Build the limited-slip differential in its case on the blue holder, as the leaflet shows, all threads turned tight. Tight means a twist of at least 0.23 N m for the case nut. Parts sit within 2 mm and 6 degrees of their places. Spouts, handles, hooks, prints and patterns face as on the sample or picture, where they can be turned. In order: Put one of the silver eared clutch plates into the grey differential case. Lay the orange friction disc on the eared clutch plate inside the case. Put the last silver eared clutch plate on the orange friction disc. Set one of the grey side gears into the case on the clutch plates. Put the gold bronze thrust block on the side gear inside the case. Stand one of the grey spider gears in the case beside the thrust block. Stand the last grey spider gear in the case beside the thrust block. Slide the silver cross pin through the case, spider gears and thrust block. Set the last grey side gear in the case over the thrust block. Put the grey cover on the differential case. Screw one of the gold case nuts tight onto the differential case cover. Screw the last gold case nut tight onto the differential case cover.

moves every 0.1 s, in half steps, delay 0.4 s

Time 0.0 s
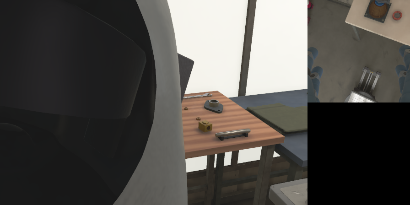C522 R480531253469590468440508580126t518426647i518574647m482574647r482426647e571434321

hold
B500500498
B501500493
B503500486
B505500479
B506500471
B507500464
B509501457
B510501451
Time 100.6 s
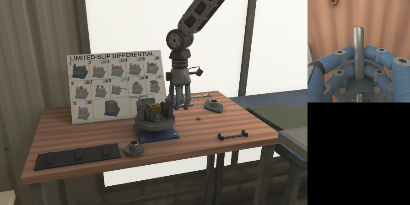C522 R525600489502600500524500403014t518486646i518516646m482516646r482486646e579470450

R508500502
R521500505
R543498510i500500501
R560498514500500502500m500501501r500499501
R572498518t500499500
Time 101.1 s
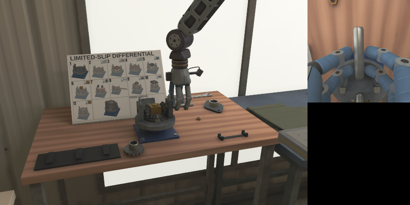C522 R525600489502600500524500403020t518483646i518518646m482518646r482482646e579470450

R574500517r500499500
R562498514
R547498511500502500500
R527500506
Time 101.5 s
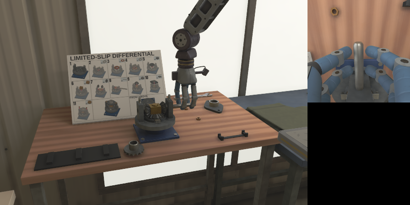C522 R533600491501600500524500403021t518482646i518519647m482518646r482482646e583467451

R514500503500500500500
hold
hold
hold
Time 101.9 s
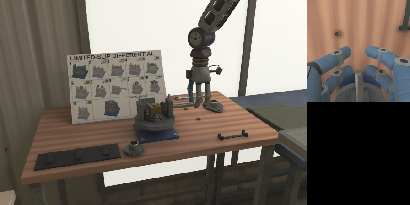C522 R545600494500600500524500403021t518481646i518519647m482519647r482481646e589463453

hold
hold
R498500500
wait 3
Rt500503500i500496500m500496500r500503500
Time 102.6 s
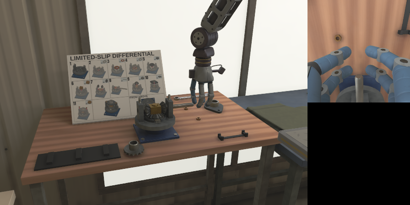C522 R547600494500600500524500403021t518481646i518519647m482519647r482481646e590463453

Rt500504500i500495500m500494500r500504500
Rt500504500i500495500r500504500
Rt500504500i500495500m500494500r500504500
Rt500504500i500495500m500494500r500504500
Rt500504500i500495500m500494500r500504500
Rt500504500i500494499m500494499r500505500
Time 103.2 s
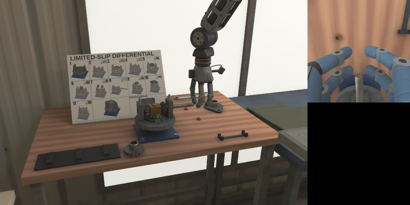C522 R547600494500600500524500403017t518483646i518516647m482517647r482483646e590463453

Rt500504500i500494499m500494499r500505500
Rt500504500i500495500m500496500r500505500
Rt500504500r500505500
R494500499i500499500m500499500r500503500
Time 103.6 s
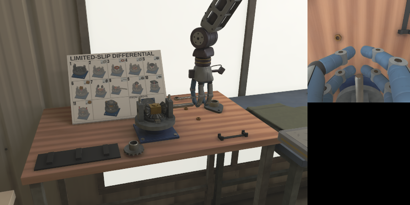C522 R547600494500600500524500403006t518488646i518510647m482510647r482487646e590463453

R486500497t500508497i500489495m500488495r500511495
R479500495t500504498i500493497m500493497r500506497
R475500494t500504498
R471500493r500506498
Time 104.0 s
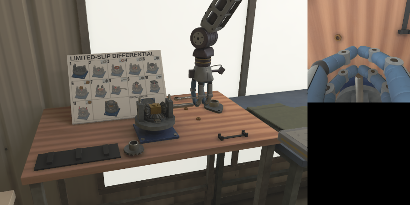C522 R547600494500600500524500403000t518492647i518506647m482506647r482492647e590463453

R469500493
R467500492t500503498r500505497
R467500492i500495497r500505497
R469500493m500495497
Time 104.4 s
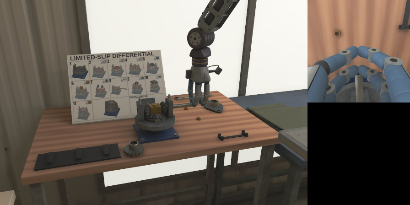C522 R543600493500600500524500403000t518493647i518505647m482505647r482493647e588464453

R469500493i500495498r500505498
R469500493
R471500493t500503499
R477500493i500495498
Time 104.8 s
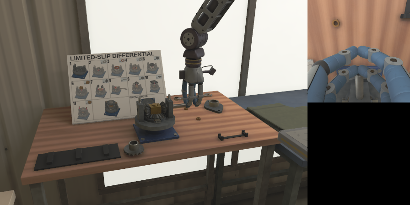C522 R537600492500600500524500403000t518493646i518505647m482505647r482492646e585466451

R481500494
R480500496r500505498
R480500496m500496498
R480500496
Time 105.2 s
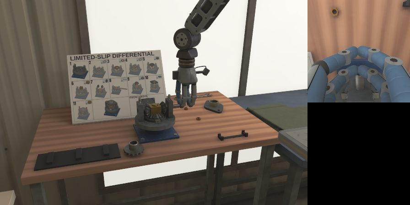C522 R531600490500600500524500403000t518493646i518505647m482505646r482492646e582467451

R482500496i500496498
R486500497
Rt500503498
Rr500504498
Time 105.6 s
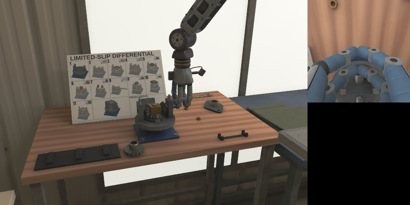C522 R527600489501600500524500403000t518492646i518505647m482505646r482492646e580469450

hold
Rt500502499
Rm500497498
R508496502t500497500i500503500m500503500r500498500
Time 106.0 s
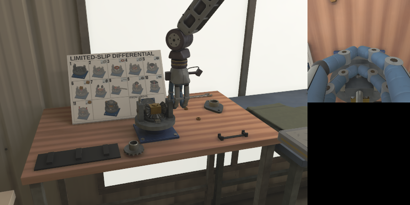C522 R524600489500600500524500403000t518493646i518505646m482505646r482492646e579470449

R516488504t500488501i500514501m500514501r500488501
R516474504t500482501i500521501m500521501r500482501
R512468503t500485500r500484500
R506476501i500511500m500511500r500490500
Rt500498500r500496500
Rm500501500
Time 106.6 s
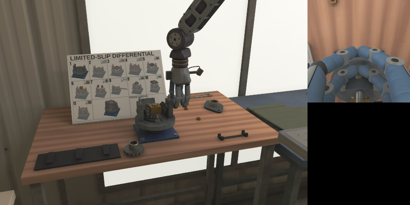C522 R525599489500600500524500403004t518488646i518508646m482508646r482490646e580469449

hold
Ri500499500
R500488500t500501500m500499500r500501500
R500470500t500505498i500493498m500494498r500506498
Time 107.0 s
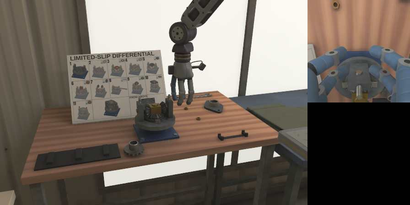C522 R527594489500600500524500403036t518474647i518526647m482526647r482474647e582466448

R497444497500498502500t500502500i500498500m500498500r500502500
R490422491500496500500t500502499i500496499m500497499r500503499
R471420475500490500500t500505499i500493498m500493498r500507498
R447442453500482500500t500500501i500499500m500499500r500501500
R430480437498476500500t500503500i500495499m500495499r500505499
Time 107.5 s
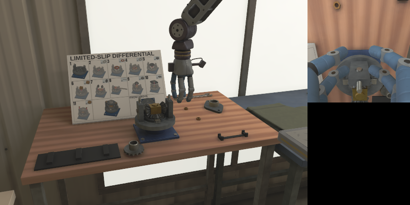C522 R527590489500600500524500403030t518477646i518523646m482523646r482477646e583465448

R426514430500474500500t500497501i500505502m500504502r500496502
R425538432500474500500i500504501
R427550432500472500500m500504501
R429556435500472500500
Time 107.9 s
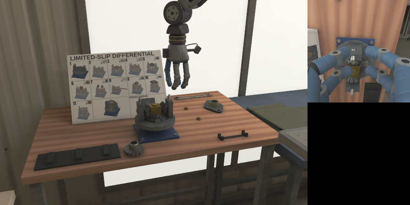C522 R519577483500600500532500405024t518479646i518519645m482520645r482480645e586459442

R429558435500472500500
R430558437500474502500
R432560437500474502500
R436560440500476502500
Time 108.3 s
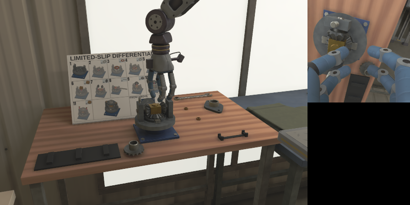C522 R505584469500600500550500413029t518477646i518522647m482523647r482477647e576465436

R439562445500482500500
R451556456500488500500
R468548470
R485530486500498502500
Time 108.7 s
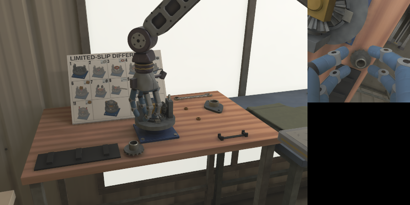C522 R491596456500600500565500424030t518477647i518523647m482523646r482477647e564475432

R495516495
hold
R500500500
hold
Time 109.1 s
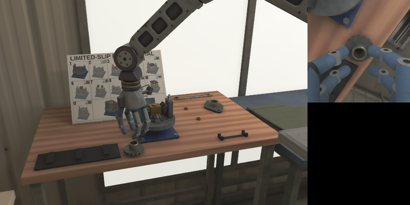C522 R482607448501600500570500429030t518477647i518523647m482523646r482477647e555486428

R500502500
R502514500
R502526500500498500500
R502536500
R500536500
R500534500
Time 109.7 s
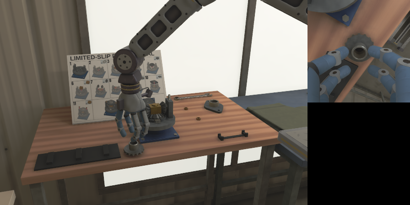C522 R482608448500600500570500429030t518477647i518523647m482523646r482477647e554488428

R500526500
R500516500
hold
hold
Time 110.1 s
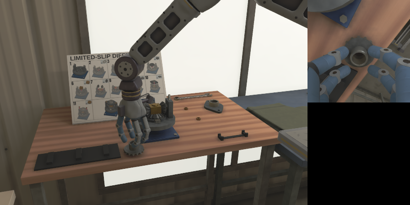C522 R482615448500600500571500430030t518477647i518523647m482523646r482477647e553491428

R500500500
hold
Rt500503500i500497500m500497500r500504500
Rt500505500i500495500m500495500r500505500
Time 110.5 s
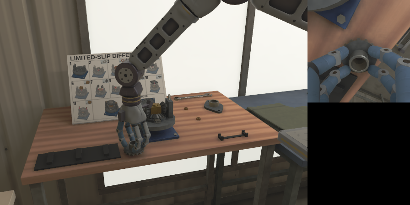C522 R482618448500600500571500430030t518477647i518523647m482523646r482477647e552493428

Ri500495500r500506500
Rt500505500i500495500m500495500r500506500
Rt500505500i500495500m500495500r500506500
Rt500505500i500495500m500495500r500506500
Rt500505500i500495500m500495500r500506500
Rt500501500i500499500m500499500r500502499
